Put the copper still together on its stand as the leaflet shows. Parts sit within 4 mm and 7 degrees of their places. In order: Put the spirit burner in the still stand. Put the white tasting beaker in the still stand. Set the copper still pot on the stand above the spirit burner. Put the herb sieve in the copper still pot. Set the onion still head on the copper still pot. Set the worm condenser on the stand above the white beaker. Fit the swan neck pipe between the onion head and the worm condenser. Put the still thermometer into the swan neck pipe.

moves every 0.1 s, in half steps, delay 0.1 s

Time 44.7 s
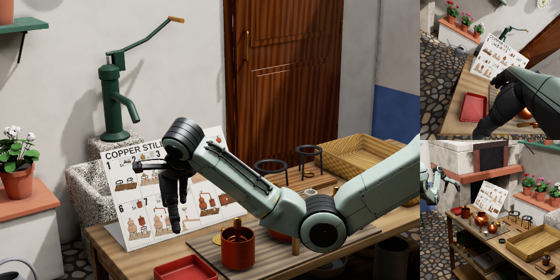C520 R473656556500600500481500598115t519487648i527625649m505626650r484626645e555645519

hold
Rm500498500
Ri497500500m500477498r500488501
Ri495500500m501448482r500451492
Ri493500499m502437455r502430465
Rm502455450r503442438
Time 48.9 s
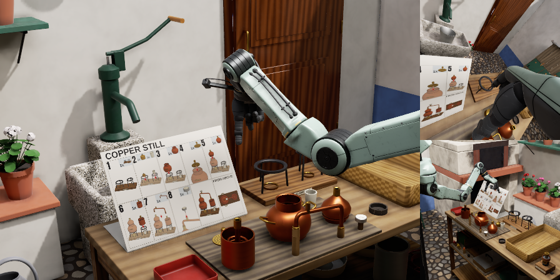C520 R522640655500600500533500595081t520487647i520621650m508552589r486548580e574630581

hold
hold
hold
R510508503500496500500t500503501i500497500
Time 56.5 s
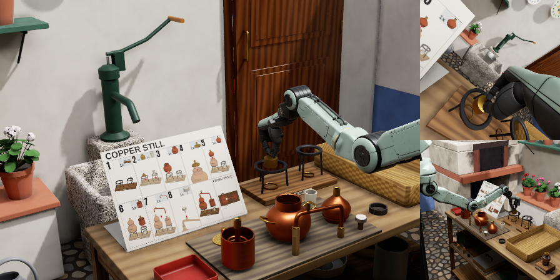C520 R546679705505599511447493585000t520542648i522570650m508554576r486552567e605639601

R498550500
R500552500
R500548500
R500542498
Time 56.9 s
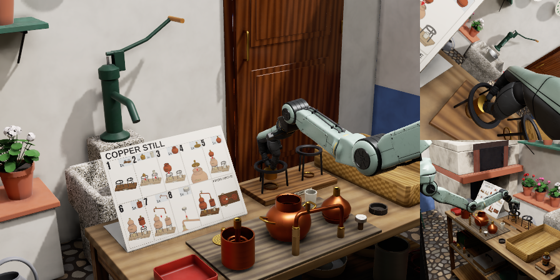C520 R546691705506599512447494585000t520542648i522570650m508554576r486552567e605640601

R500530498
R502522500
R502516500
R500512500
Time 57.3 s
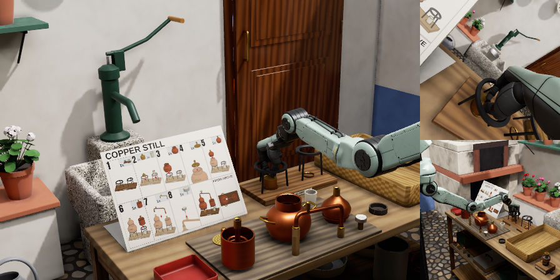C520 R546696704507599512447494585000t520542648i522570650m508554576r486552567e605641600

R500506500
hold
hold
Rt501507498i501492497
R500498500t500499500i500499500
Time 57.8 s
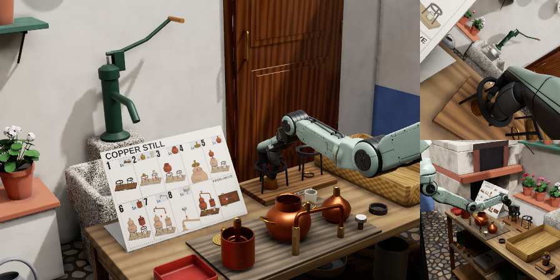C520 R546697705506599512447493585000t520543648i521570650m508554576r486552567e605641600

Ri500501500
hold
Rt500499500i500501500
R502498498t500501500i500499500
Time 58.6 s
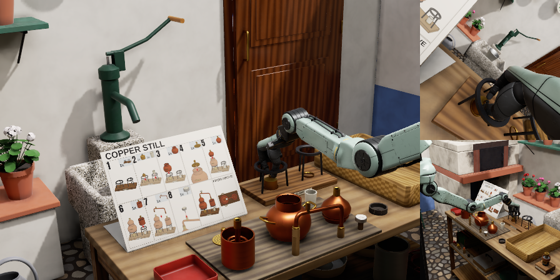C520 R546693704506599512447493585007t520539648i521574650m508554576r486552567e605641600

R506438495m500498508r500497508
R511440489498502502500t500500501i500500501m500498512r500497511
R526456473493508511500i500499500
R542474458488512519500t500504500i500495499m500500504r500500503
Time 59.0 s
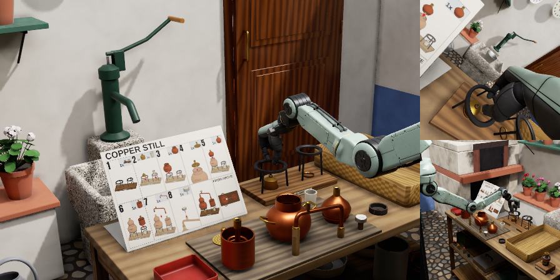C520 R548680703505599511448493585007t519537649i521575650m508552587r487548578e607644599

R551488449486514525500t500501500i500498500m499500501r500500501
R559498444487518529500t500502500i500498500
R562510438485520534500t501508498i501493498m500500498r500500498
R566522431486520538500t500501500i500499500m500500501r500501500
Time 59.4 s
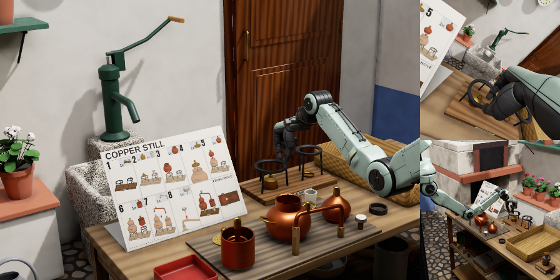C520 R559677691485599503461491592003t520540649i521572650m508552589r486548580e619659589

R570530429488522539500r500500501
R570536429488522539500r500500501
R564542434489520537500
R553546445493518533500i500501500
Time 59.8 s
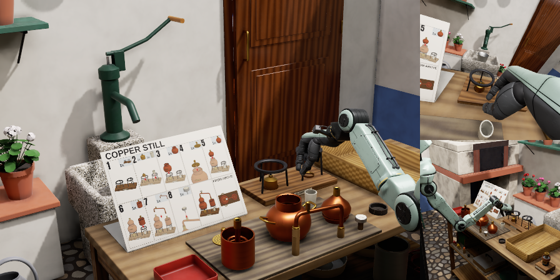C520 R572683675457591500479490597002t520541649i521571650m508552590r487548580e633675570

R533540463496512522500
R516528482497506512500
R506514495
hold
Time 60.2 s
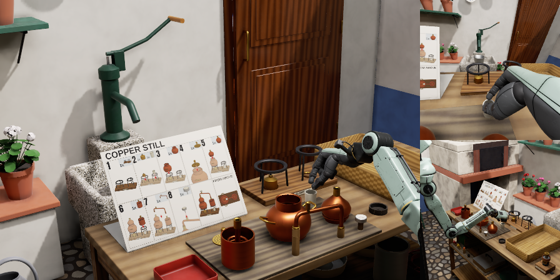C520 R578690668445583502488490599003t520541649i521572650m508552590r486548580e638679561

hold
hold
R500510500
R500520500
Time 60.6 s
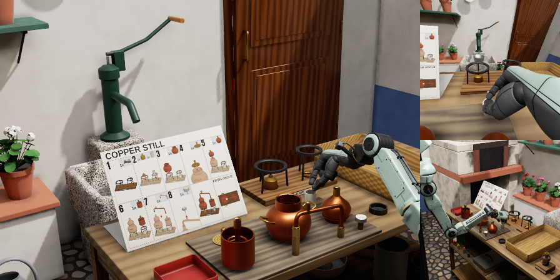C520 R578690668445583502488490599003t520541649i521572650m508552590r486548580e638679561

R500526500
R500526500
R500524500
R500522500
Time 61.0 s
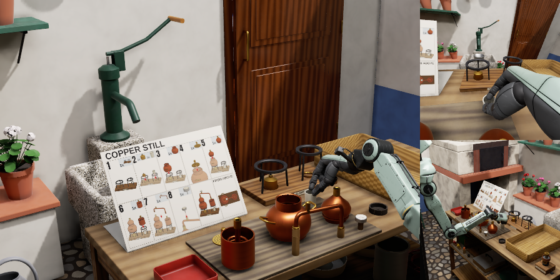C520 R578696669445583502488490599003t520541649i521572650m508552590r486548580e639680559

R500520500
R500516500
R500510500
hold
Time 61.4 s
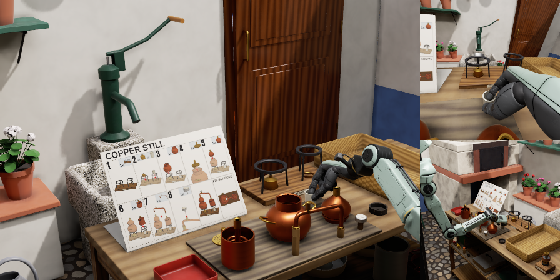C520 R578700669445583502488490599003t520541649i521572650m508552590r486548580e639680558

hold
Rt500502500i500499500
Rt500505500i500496500
hold
Rt500505500i501495500
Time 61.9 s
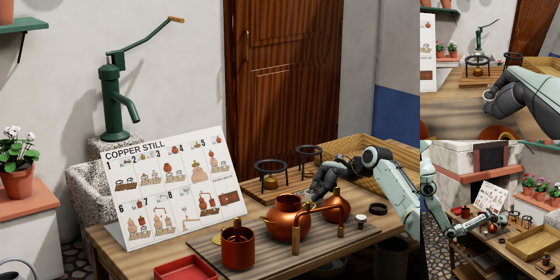C520 R578700669445583502488490599000t520544649i521569650m508552590r486548580e639680558

Rt500504500i501495500
Rt500504500i501495500
Rt500502499i500498499
R500500500500498500500t500505498i500495498m500500498r500500498
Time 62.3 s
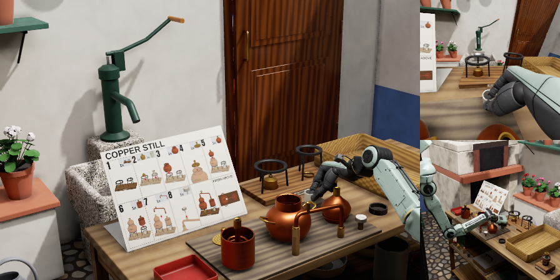C520 R578700669445583502488490599000t520547649i522566651m508552590r486548580e639680558

Rt501509496i501491496m500499496r500500496
Rt501509497
Rt501509497i501491497m500500496r500500496
Rm500500496r500500497
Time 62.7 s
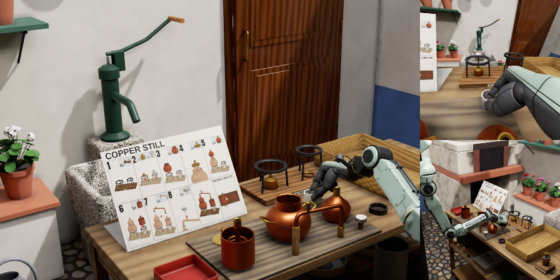C520 R578700669445583501487490599000t519548648i522565650m508552586r487548576e639680558

Rm500500496r500500497
Ri502491497m501500496r500501497
R500498500
R500490500m500500496r500501497
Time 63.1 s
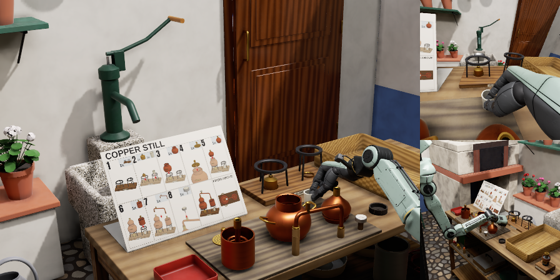C520 R578700669445583501487490599000t519548648i522565650m508552581r486549572e639680558

R500478500
R500462500m500501497r500501497
R500452500
R500458500
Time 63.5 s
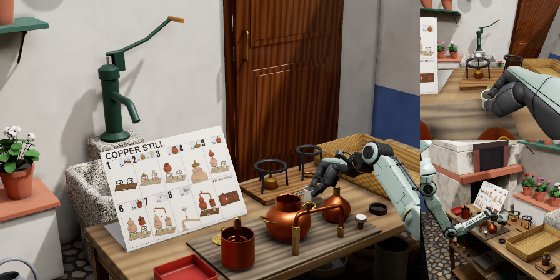C520 R578694669445583501487490599000t519548648i523565650m508553577r486550568e638679560

R500472500500500500500t502509498m500501499r500501499
R500486500
hold
hold
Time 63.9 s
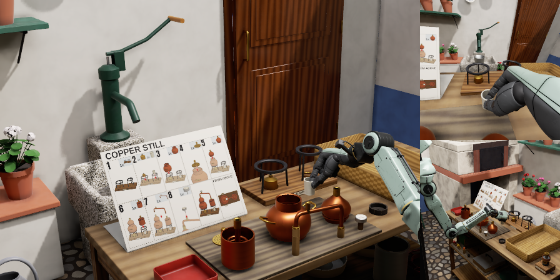C520 R578689669445583502488490599000t520548649i523565650m508554576r486551567e638679562

hold
R509500493500506502500
R521498490499512506500
R540500498497522510500
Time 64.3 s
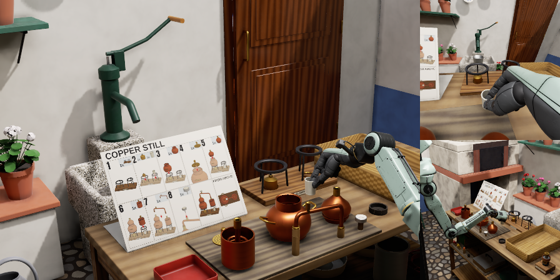C520 R580689668443582504492490599000t520548649i523565650m508554576r486551567e639680559

R556500519498534516500
R553504547500542520500
R541504570500546520500
R526506582502548520500
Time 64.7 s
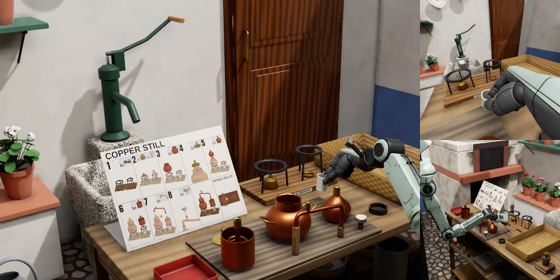C520 R590689677436574520523493597000t520548649i523565650m508554576r486551567e641681557

R516506587504548522500
R506506582506546520500
R501506576508544517500
R497508569509542515500
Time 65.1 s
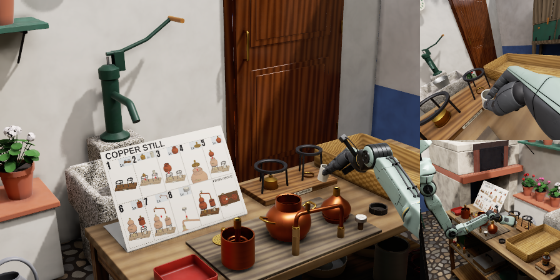C520 R593690696436563545555496584000t520548649i523565650m508554576r486551567e637678563

R490508563509538513500
R487508553509530509500
R488508539507520505500
R490506525502510504500
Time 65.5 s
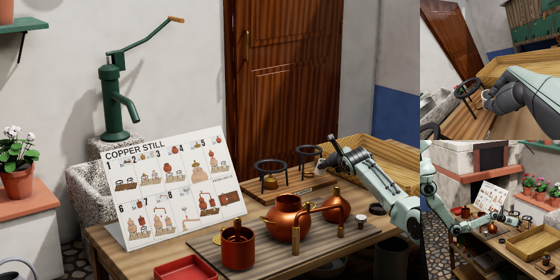C520 R591692709443555561572497569000t520548649i523565650m508554576r486551567e632674570

hold
hold
Rt503509497
hold
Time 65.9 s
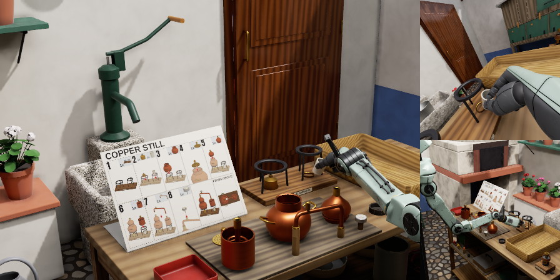C520 R591692710444555562573497568000t520548649i523565650m508554576r486551567e631674571

R496500504
R493504511502500500500
R490506517502498500500
R486508521502496500500
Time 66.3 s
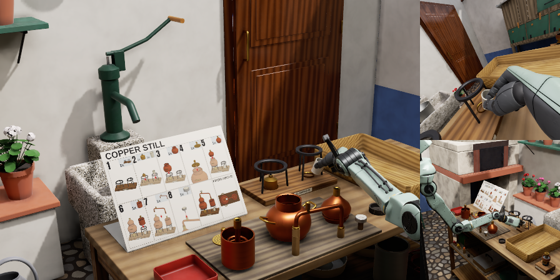C520 R589693712443554562572497569000t520548649i523565650m508554576r486551567e631673573

R486508523
R488508521
R488506517
R489506515
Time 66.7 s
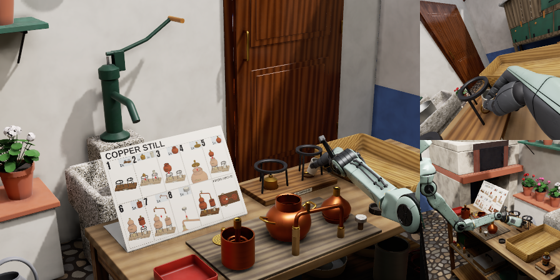C520 R586695717443554562572496570000t520548649i523565650m508554576r486551567e629670578

R493506513
R497510506
R498510502
R500508500
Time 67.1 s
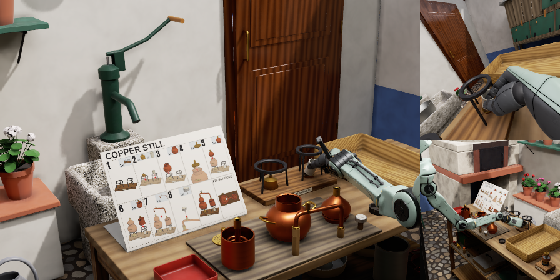C520 R585697719443554562572496570000t520548649i523565650m508554576r486551567e628668580

R500506500
hold
hold
hold
Rt501505498i500494498
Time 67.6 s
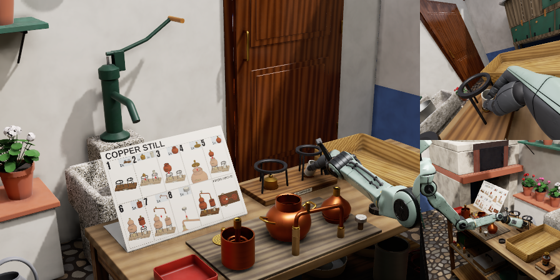C520 R585698719443554562572496570000t520548649i523565650m508554576r486551567e628668580

Rt500501500i500499500
Rt500499500i500501500
hold
Rt500499500i500501500
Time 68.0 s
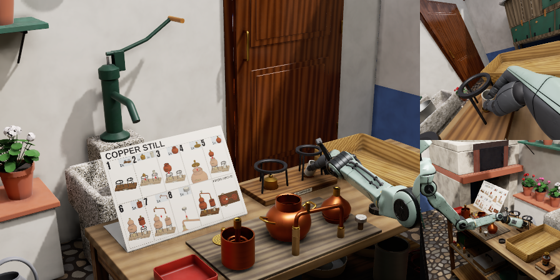C520 R585698719443554562572496570000t520547649i523567651m508554576r486551567e628668580

Ri500501500
Rt501496500i500504500
Rt500494500i499505500m500501504r500498505
Rt500495500m500500506r500497507
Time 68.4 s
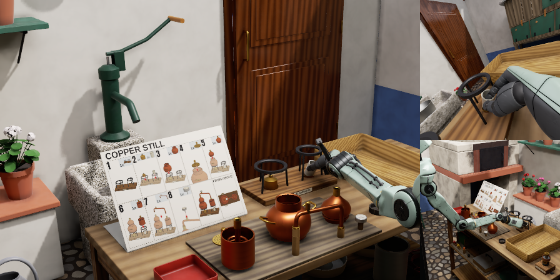C520 R585698719443554562572496570000t520543649i522570650m508554577r486551568e628668580

Rm500496507r500497508
Rm500498507r500499507
Rm499501504r500500505
Rm499502504
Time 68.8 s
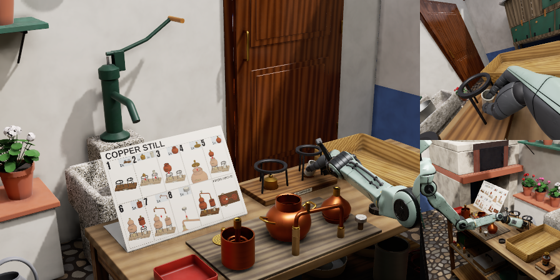C520 R585698719443554562572496570003t520540649i522572651m508552585r487548577e628668580

Rt499500500m500500503r500500502
R500498500m500500502
R502494498m500500502
R506488495
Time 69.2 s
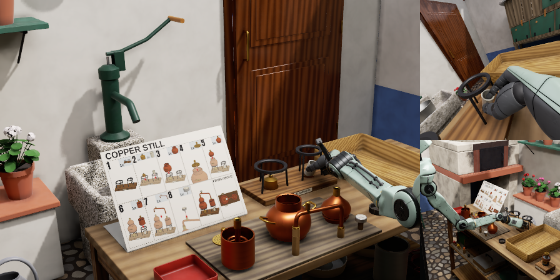C520 R585697719443554562572496570003t519540649i522572651m508553588r487548580e628668580

R507484493
R511480489
R516482480
R519478472
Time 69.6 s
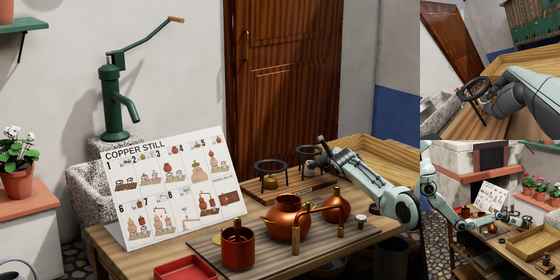C520 R587694717443554562572496570003t519540649i522572651m508553590r487548580e629671577

R523464466
R520446458
R507428451500498500500
R495424448498492498500t500498500i499502500
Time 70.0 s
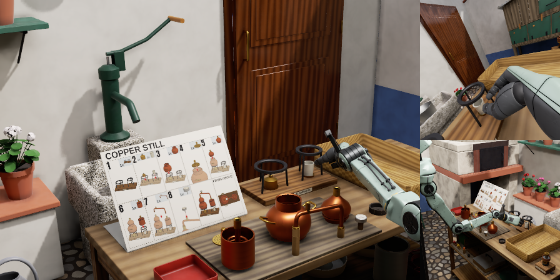C520 R591684708443554562572496570003t519540649i522572651m508553590r487548580e632675570

R485444451493476493500t500494500i499505500
R479466452489462487500t501491500i499508500
R477476450486454483500t501490500i499510500
R473476446488450479500t500489500i499511500
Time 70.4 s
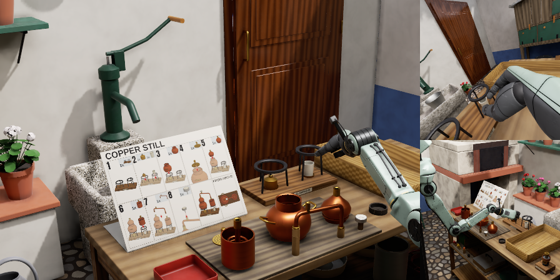C520 R588674696436561546556496582013t520533649i521578650m508553590r487548580e635676568

R469476445490448479500t500489500i499512500
R466480443490446477500t499489500i499511500
R466484441492446477500t500489500i500511499
R466484443494448476500t500489500i500511500
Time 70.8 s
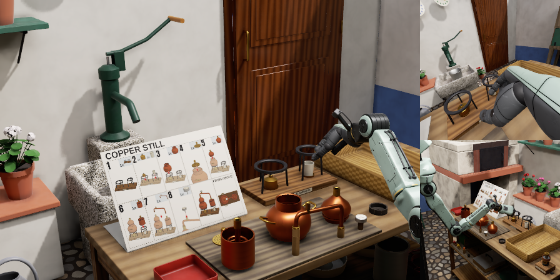C520 R581670683436575516521496598034t519520649i520593651m508553590r487548580e635674572

R466486441498448476500t500489500i500511500
R464486441500448476500t500489500i500511500
R462490439502448476500t500489500i500509500
R460492440504448476500t500493500
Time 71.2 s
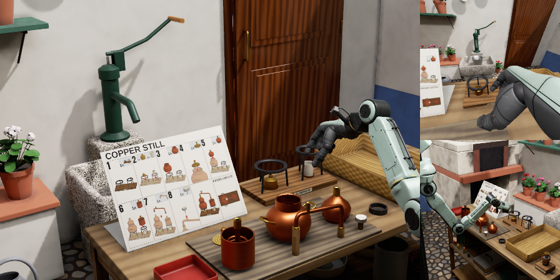C520 R574668668449586494482497598055t519506649i520607650m508553590r487548580e632671576

R460494440506448475500
R462494437508448477500
R460496436510448479500
R460498436512450481500
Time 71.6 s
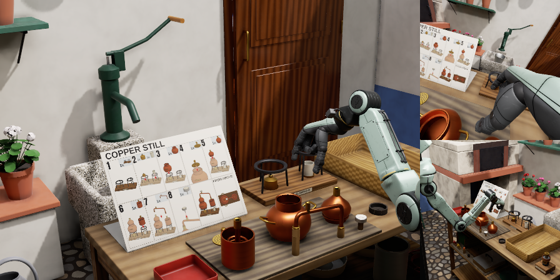C520 R567667654470594483446498584063t519501649i520611650m508553590r487548580e627669578

R462500435514450483500
R461504433514450483500
R461508433517450484500
R464510435519450486500
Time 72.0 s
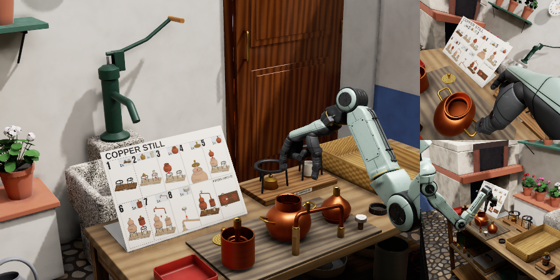C520 R559668640489599487418499557063t519500649i520611650m508553590r487548580e621669576

R468518441517452488500
R473524448515458493500
R483526465510474497500
R490524483504490500500
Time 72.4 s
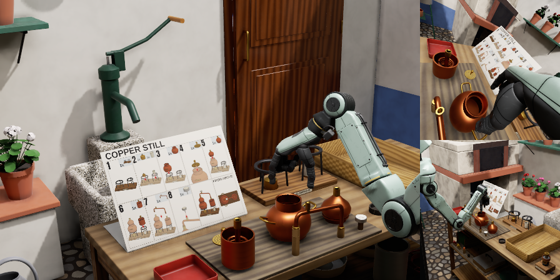C520 R553672628500600499404500527063t519500649i520611650m508553590r487548580e619671570

R497516492
R500506498
hold
hold
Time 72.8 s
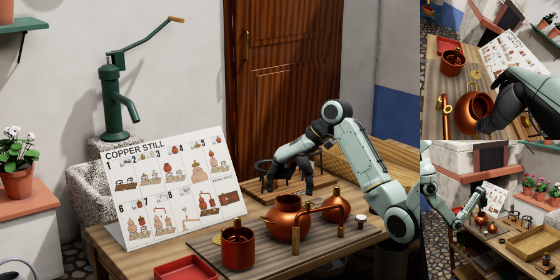C520 R552675627500600500403500525063t519500649i520611650m508553590r487548580e620672569

hold
Rt500499500i501502500m500499504
Rt500495500i504507500m499504523
Rt500490499i507508500m498530549
Rt500489499i507508500m500558551
Rt500492499i507507499m502565532
